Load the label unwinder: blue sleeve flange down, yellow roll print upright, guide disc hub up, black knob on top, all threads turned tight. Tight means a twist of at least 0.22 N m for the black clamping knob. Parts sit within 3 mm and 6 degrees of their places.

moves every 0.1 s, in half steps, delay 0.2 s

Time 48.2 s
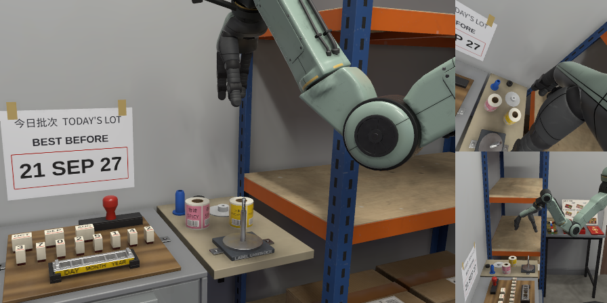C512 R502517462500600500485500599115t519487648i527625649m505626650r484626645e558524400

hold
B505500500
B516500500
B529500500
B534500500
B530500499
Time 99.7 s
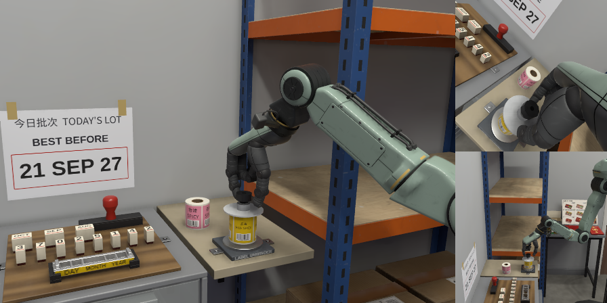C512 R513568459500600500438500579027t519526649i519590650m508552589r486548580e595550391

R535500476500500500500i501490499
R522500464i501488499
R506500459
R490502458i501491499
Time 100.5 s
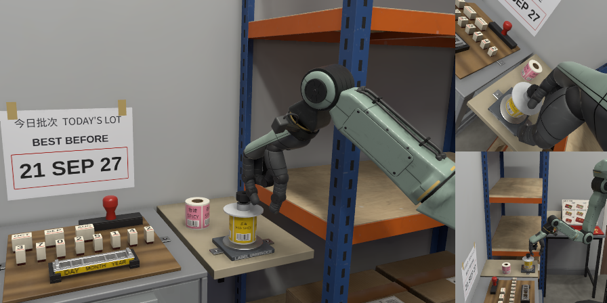C512 R518568449500600501438500579021t519526649i521579649m508552589r486548580e600553384

R472500524i499508501
R480502535i498509501
R494502541i498510501
R510500542i498510501
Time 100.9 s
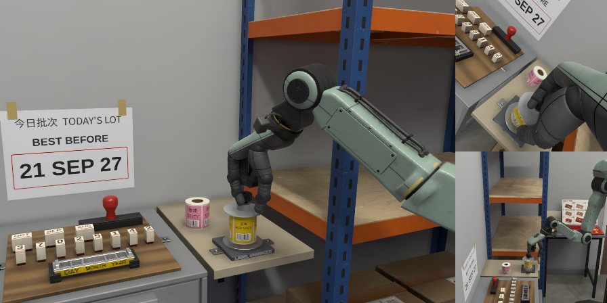C512 R511568452500600500438500578022t519526649i521581650m508553589r486548580e595551388

R520500535i497509500
R515500517
Ri499500499
Ri500496500
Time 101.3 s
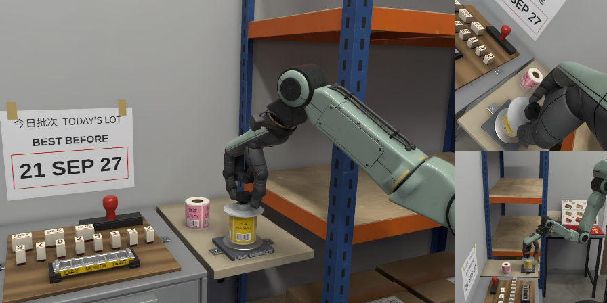C512 R512568459500600500438500578027t519526649i519592650m508553589r486548580e594550391

Ri500495500
Ri501494500
R504500500
R517500503i501494500
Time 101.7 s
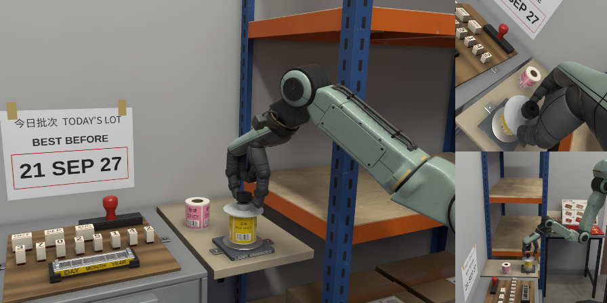C512 R512568459500600500438500579027t519526649i519590650m508552589r486548580e594550391

R530500502
R538502494i500492499
R536502482
R527500468i501489499
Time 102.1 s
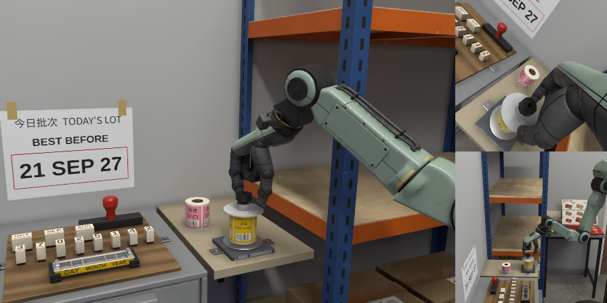C512 R516568460500600500438500579027t519526649i519592651m508552589r486548580e597551389

R516500461i501489498
R496500457i501489498
R483500462
R471502474i500499500
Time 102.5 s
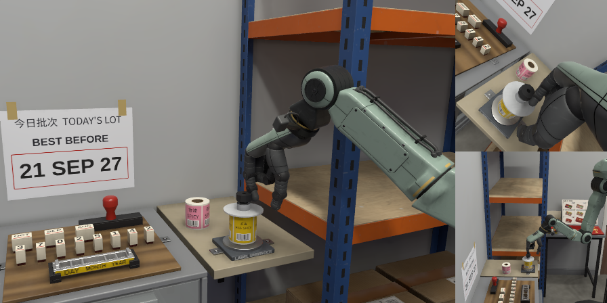C512 R521568454500600500439500579023t519526649i520582649m508552589r486548580e602553385

R468502490498498501500i499504501
R467502506i499507501
R468500516i499508501
R474502529i499509501
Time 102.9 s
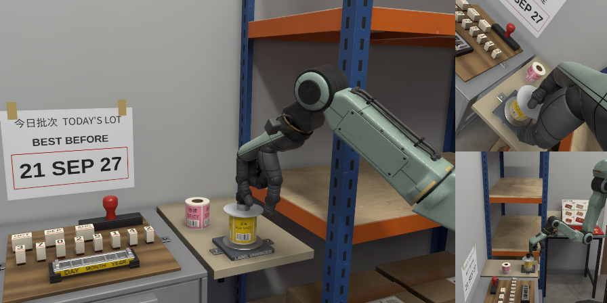C512 R515568449500600500438500578021t519526649i520580649m508552589r486548580e598552385

R482500540i498509501
R495498552i498509501
R504496556
R507498535
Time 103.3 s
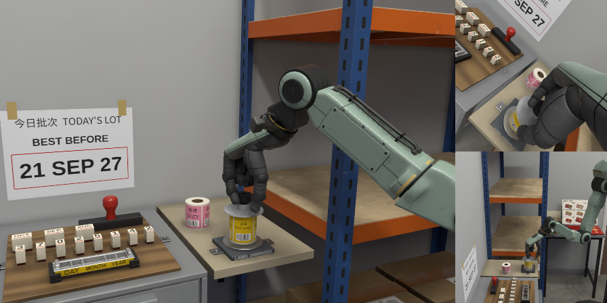C512 R509568455500600500437500578024t519526649i520586650m508553589r486548580e593550390

Ri500497500
hold
Ri500496500
Rt500501500
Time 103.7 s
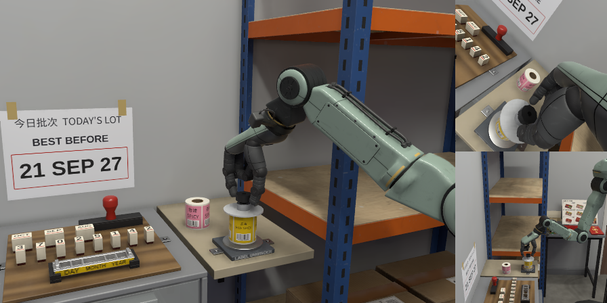C512 R510568461500600499438500578026t519526649i519589650m508552589r486548580e593549392

Rt500504500i500495500
Ri501494500
Rt500504500i501494500
Rt500504500i501494500
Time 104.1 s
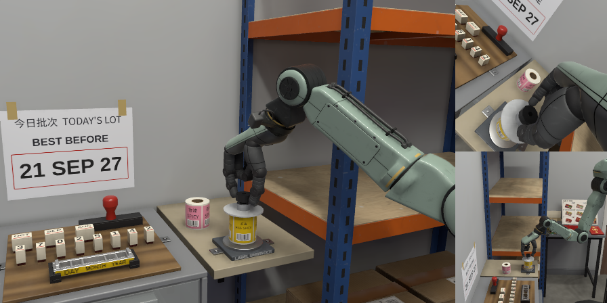C512 R510568461499600500438500578022t519528649i520585650m508552589r486548580e593549392

Rt500504500i500494500
Rt501501500i500497499
Rt501506499i501493498m500500498r500500498
Rt501511498i502489497m500500496r500500496
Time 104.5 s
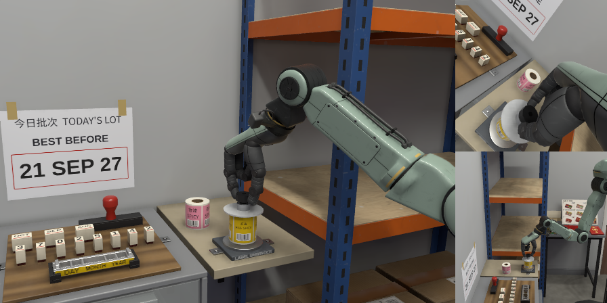C512 R510568461499600500438500578017t519530649i520580650m508552589r486548580e593549392

Rt501512497i502487497
Rt501513497i502486497m500500496r500500496
Rm500500496r500500497
Rm500500496r500500497
Rt501513497m500500496r500501497
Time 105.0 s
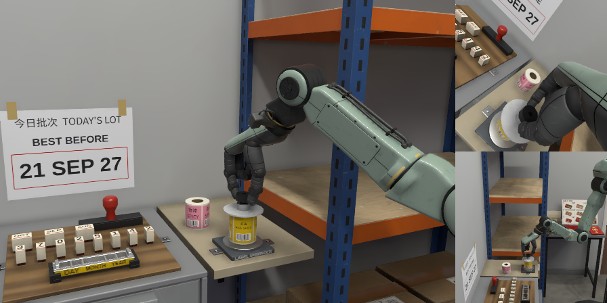C512 R510568461499600500438500578015t519531649i521579650m508553584r486548575e593549392

hold
Rm500500496r500501497
hold
Rm500501497r500501497
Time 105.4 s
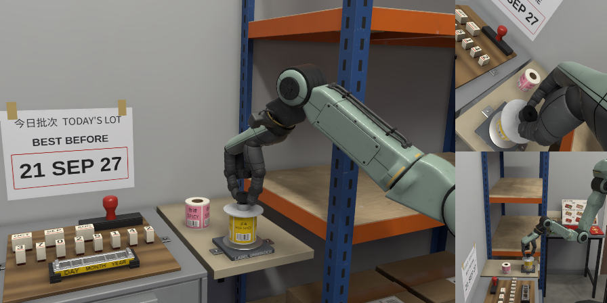C512 R510568461499600500438500578015t519531649i521579650m508553579r486549571e593549392

hold
hold
Rt501507498i501494498m500499502r500499502
Rt500496500i500504500m500499503r500499504
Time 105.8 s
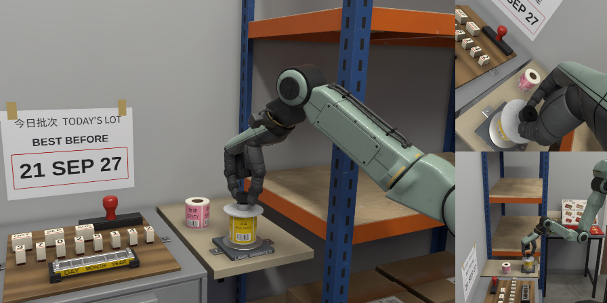C512 R510568461499600500438500578016t519531649i521579650m508554576r486550568e593549392

Rt498495500i502504500m500499504r500499504
Rt491498500i509502500m500500503r500500503
Rt484504500i515496500m500500503r500500502
Rt482509500i517492500r500500502
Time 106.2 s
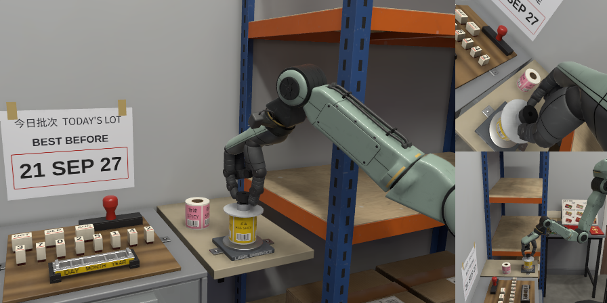C512 R510568461499600500438500578021t516527649i525583650m508552580r486549572e593549392

Rt488510500i511491500m500500502
Rt498511500i502490499m500500502r500500502
Rt507513500i494488498
Rt512513499i492486496
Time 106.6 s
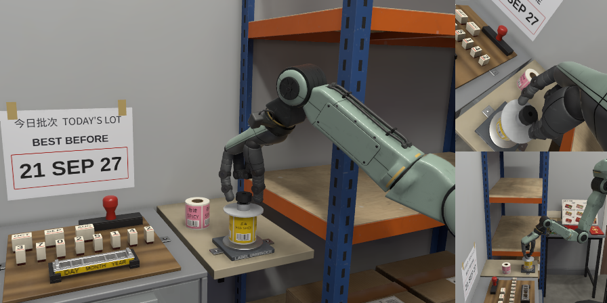C512 R510568461499600500438500578005t499538649i541572650m508552583r486549575e593549392

Rt513508500i494491498m500500501
Rt513507500i494492497r500500501
Rt513507499i493492497
Rt513508498i492492496
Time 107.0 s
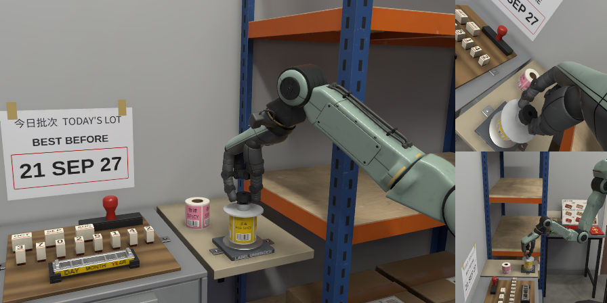C512 R510568461499600500438500578003t504539649i537571651m508552584r486549576e593549392

Rt514508497i491492496
Rt515510497i491491496
Rt515511496i492490496
Rt513513496i494488496m500500501
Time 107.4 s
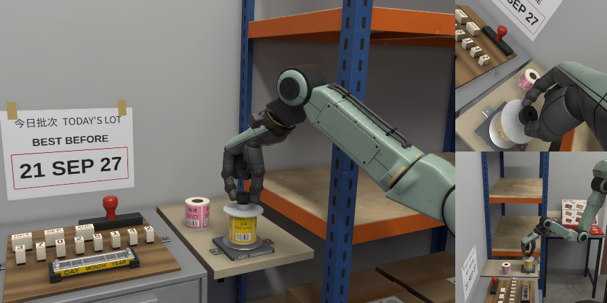C512 R510568461499600500438500578012t511533649i528576651m508552584r486549576e593549392

Rt511514496
Rt504499500i498502500
Rt502496499i499505500
Rt500496500i499505500
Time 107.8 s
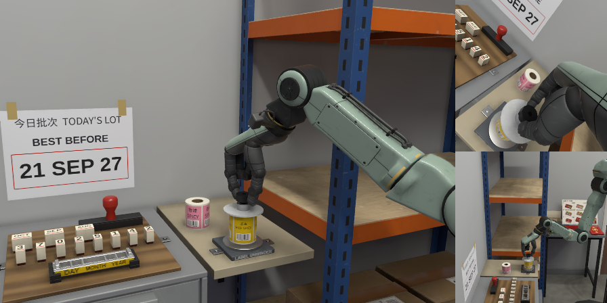C512 R510568461499600500438500578015t521531649i520578650m508552585r486549576e593549392

Rt494497500i505503500
Rt486501500i513499500
Rt480507500i518493500
Rt483510500i516490500
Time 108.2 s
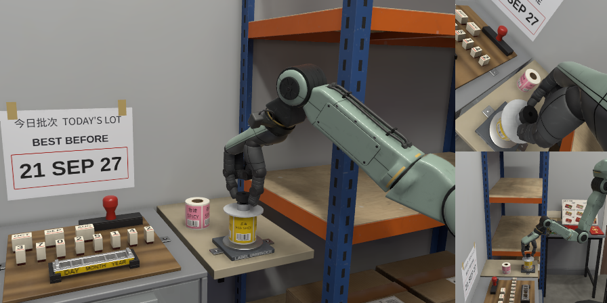C512 R510568461499600500438500578021t514527649i526583651m508553585r486549576e593549392

Rt493511500i507490500
Rt504513499i497489498
Rt511514499i492487496
Rt513508500i493490497
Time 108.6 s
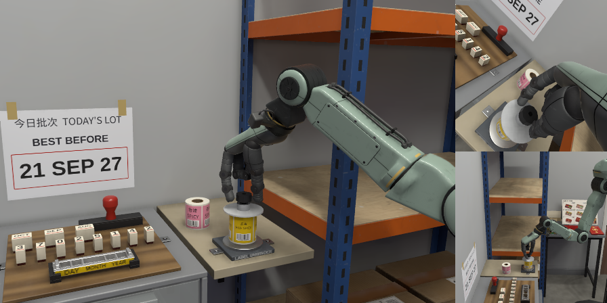C512 R510568461500600500438500578003t500540649i540570650m508553585r486549576e593549392

Ri494492497
Rt513507499i494492497
Rt513508498i493492496
Rt514509497i492492496
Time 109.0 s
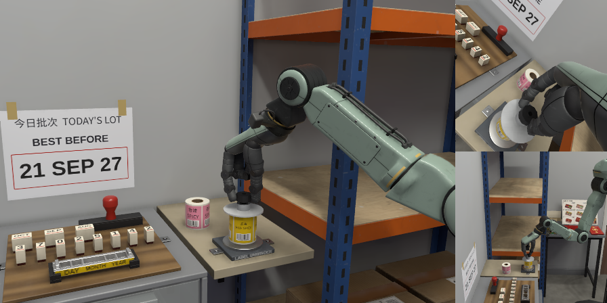C512 R510568461499600500438500578005t504538649i537571650m508553585r486549576e593549392

Rt515510497i491491496
Rt514511496i491490496
Rt513513496i492489496
Rt511514496
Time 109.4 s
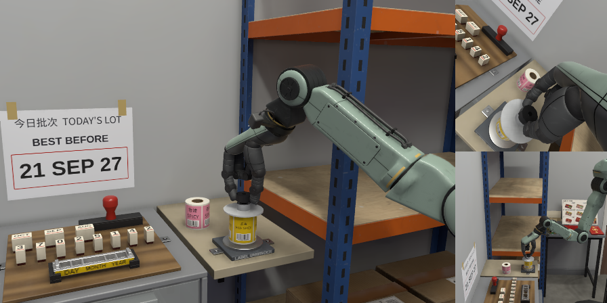C512 R510568461499600500438500578013t513533649i527577650m508553585r486549576e593549392

Rt505499500i497502500
Rt503497500i499504501
Rt502495500i499505501
Rt497496500i502504500
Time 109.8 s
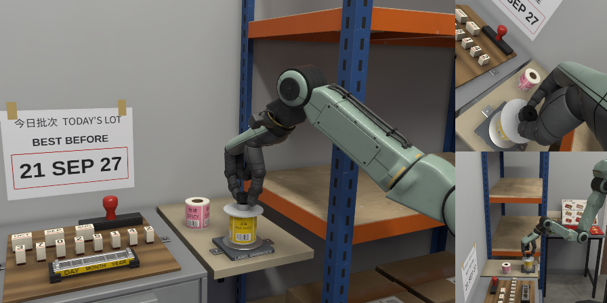C512 R510568461499600500438500578017t521530649i520580651m508553585r486549576e593549392

Rt489499500i510501500
Rt481505500i517495500
Rt481510500i518490500
Rt489511500i510490499
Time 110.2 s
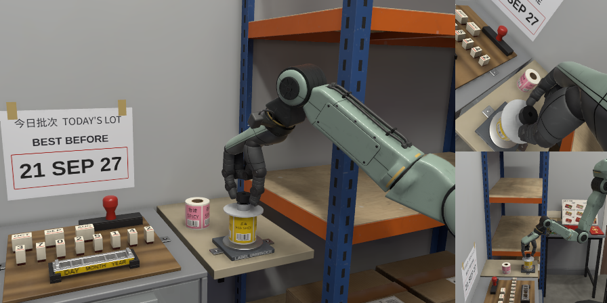C512 R510568461499600500438500578020t510528649i531582651m508553585r486549576e593549392

Rt500512499i500489498
Rt509514499i493488497
Rt511513499i492487497
Rt512508500i494491497
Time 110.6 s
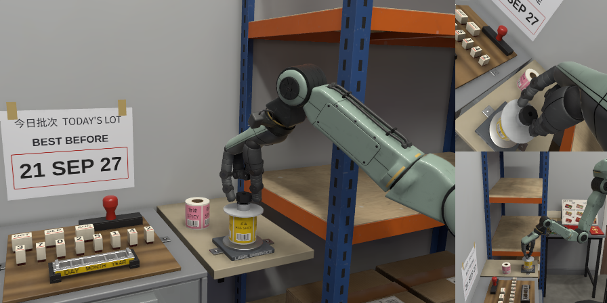C512 R510568461500600500438500578002t501540649i539570650m508553585r486549576e593549392

Rt513507500i494491497
Rt514507499i493492496
Rt514508498i492492496
Rt515509497i491491496
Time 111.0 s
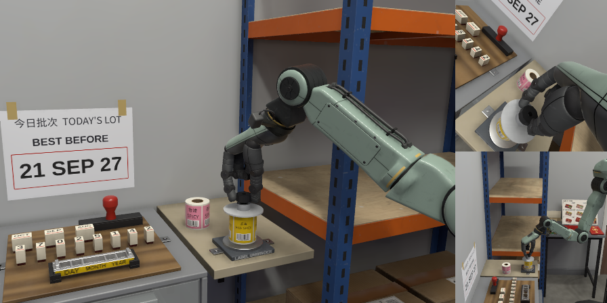C512 R510568461499600500438500578006t504537649i536572651m508553585r486549576e593549392

Rt515511496i491490496
Rt515513496i492489496
Rt513514496i494488496
Rt511515496
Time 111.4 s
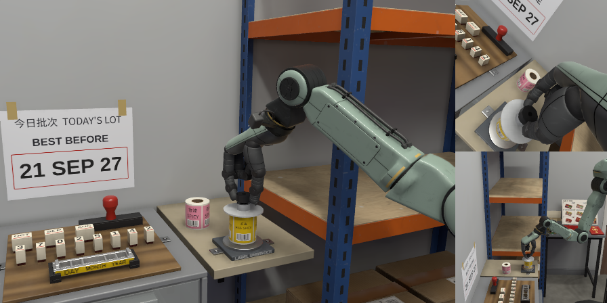C512 R510568461499600500438500578014t514532649i525577651m508553585r486549576e593549392

Rt505498500i497503500
Rt504496500i498506500
Rt502496500i499505500
Rt494498500i507502500
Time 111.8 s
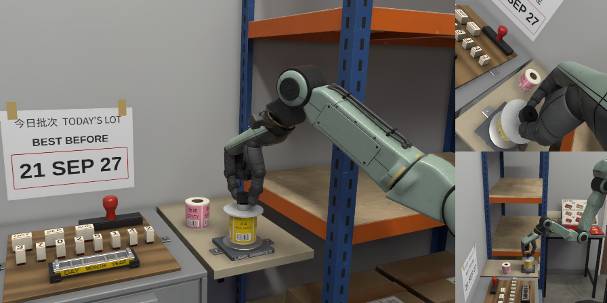C512 R510568461499600500437500578018t520529649i520581651m508553585r486549576e593549392

Rt485503500i515497500
Rt480508500i518492500
Rt485511500i514490500
Rt495511499i504490499
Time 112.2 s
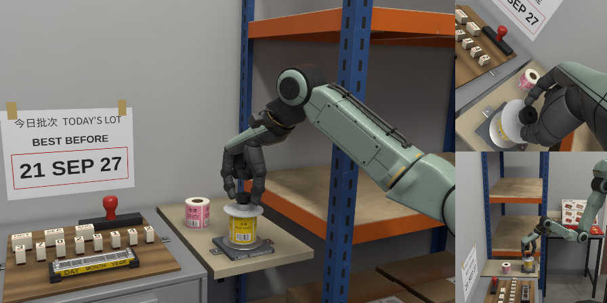C512 R510568461499600500438500578016t506530649i535580651m508553585r486549576e593549392

Rt506513499i496488498
Rt511513499i492487497
Rt512507500i494491497
Rt512507500i494492497
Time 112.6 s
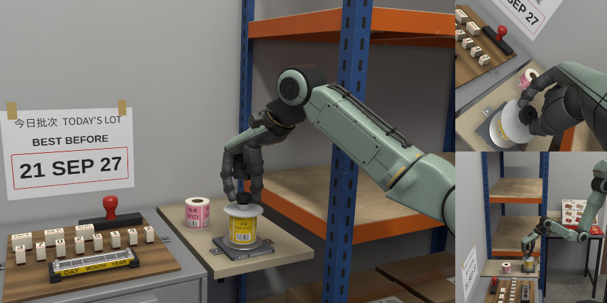C512 R510568461499600500438500578001t501541649i538569650m508553585r486549576e593549392

Rt513507499i494492496
Rt514507499i492493497
Rt516507498i491493496
Rt518507498i491492496
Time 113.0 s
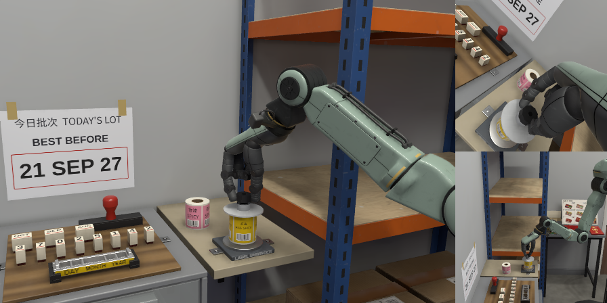C512 R510568461499600500437500578003t503539648i535571650m508553585r486549576e593549392

Rt519509497i492491496
Rt520510498i493490497
hold
Rt514511498i498489497
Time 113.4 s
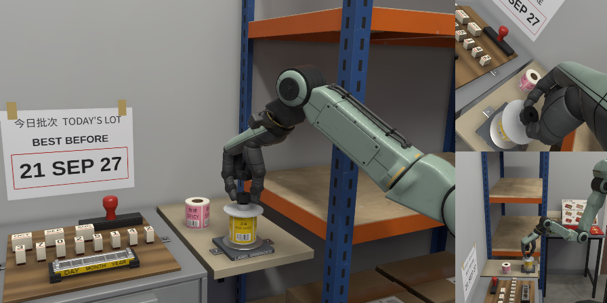C512 R510568461499600500437500578011t508534648i525576650m508553585r486549576e593549392

Rt512504499i498496498
Rt512496501i497504500
Rt511495501i497506500
Rt505496500
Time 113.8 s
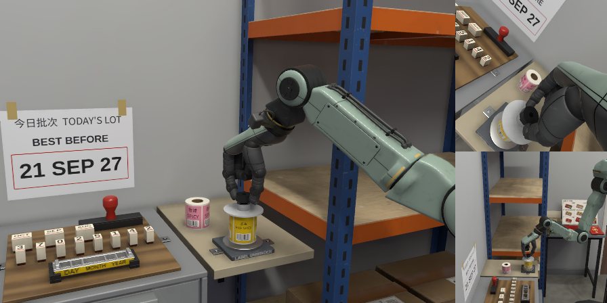C512 R510568461499600500437500578017t516530648i521580650m508553585r486549576e593549392

Rt500497500
Ri501501500
Rt498500500
Rt500501500i499500500m500500501
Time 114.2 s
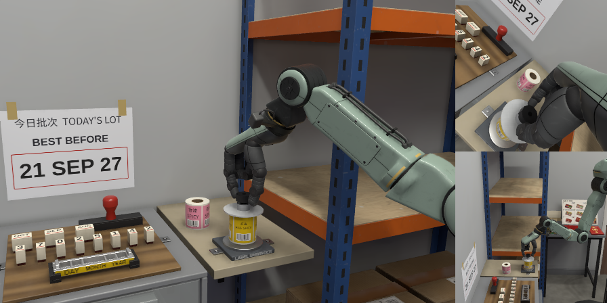C512 R510568461499600500438500578022t521526649i521583650m508553585r486549576e593549392

Rt499501500i499501500m500500503r500499502
Rr500499503
Rt499501500i500497500m500500503
Rt500505500i501493500
Ri501493500
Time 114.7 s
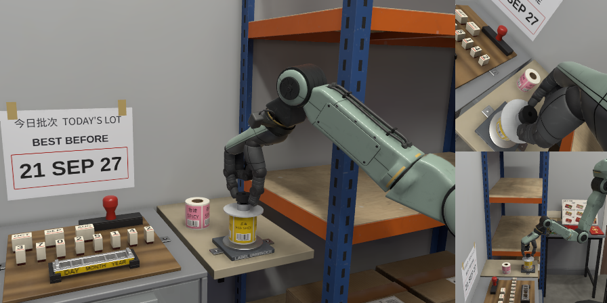C512 R510568461499600500438500578022t520527649i520585650m508552588r486548579e593549392

Rt500505500i501493500
Rt500502500i500494499
Rt501511497i502486496m500500498r500500498
Rt501519495i503479493m500500496r500500496
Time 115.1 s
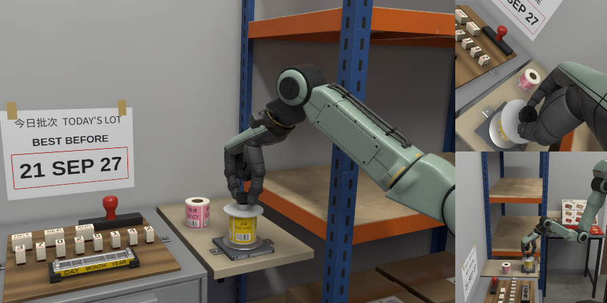C512 R510568461499600500438500578015t520531649i521578651m508552589r486548579e593549392

Rt502523493i504476491
R502500499500502500500t502524493i504476491m500500496r500500496
R502500499500516500500i504476492m500500496r500500497
R500498500500534500500m500500496r500501497
R500498500500542500500m500500496r500501497
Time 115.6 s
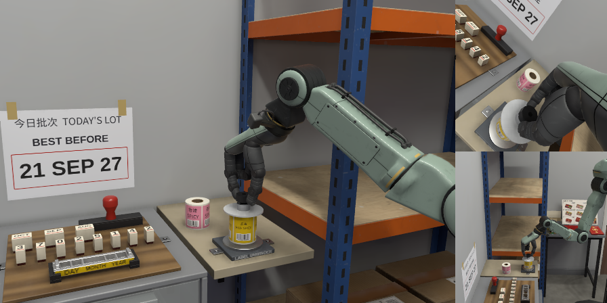C512 R510568461499600500442500581014t519532648i521577650m508553583r486548574e592549392

R502500499502544499500
R503498501502544499500t507523494m500500496r500501497
R503498501500544500500
R504498500499544498500t512523494m500501497r500501498
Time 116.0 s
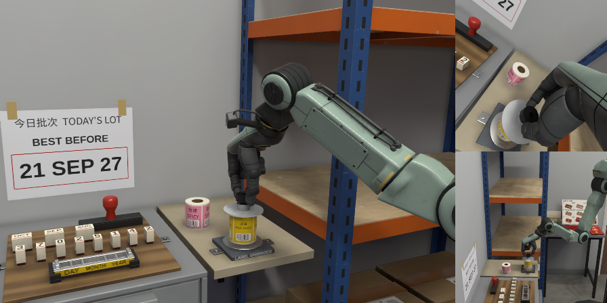C512 R510568461499600500471499596013t513533648i522577650m508553579r486550570e588548391

R504500500499544498500
R504498498499530498500t515523494m500501499r500502498
hold
Rt518523494
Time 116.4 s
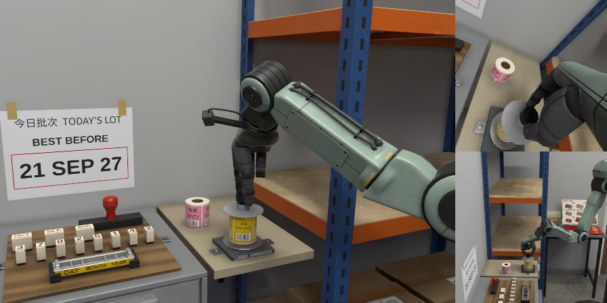C512 R510568461499600500498500600013t510533648i523576650m508554576r486551568e583546391

hold
R502498499500500500500
Rt519524493i502478492
hold
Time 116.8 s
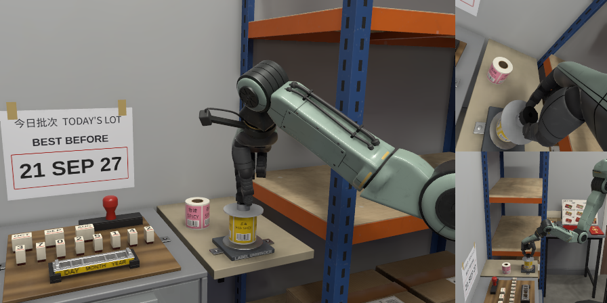C512 R510568461499600500498500600013t511532648i523576650m508554576r486552567e583546391

hold
R500500500500500500500
hold
hold
hold
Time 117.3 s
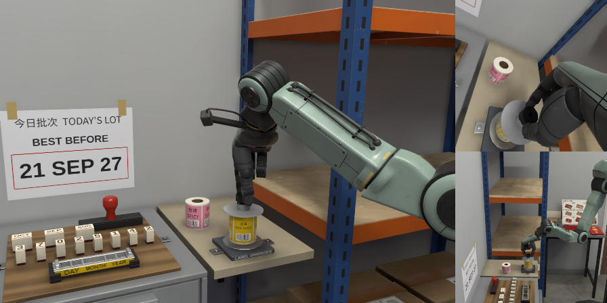C512 R510568461499600500496499600014t512532648i523576650m508554576r486552567e584546391

hold
R501498497500504500500t510512498i500489497
Rt501500500i500499500
Rt500499500i500501500
R502500499499502498500
R502500499499500498500t501499500
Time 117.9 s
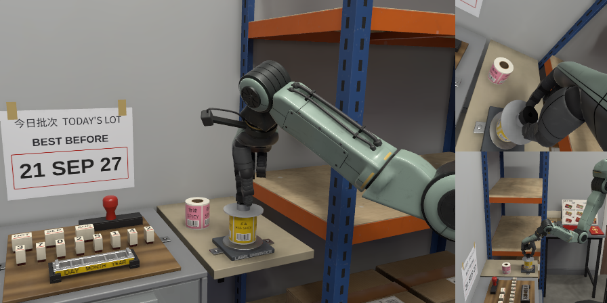C512 R510568461499600500497499600016t512531648i523578651m508554576r486552567e584546391

R502496499500498500500i500500499
R502480499t501495500i499504499m500500501r500500501
R504460498500502504500t504493500i498509499m500499506r500498505
R507448492501508515500t505491501i497513500m500498509r500496508
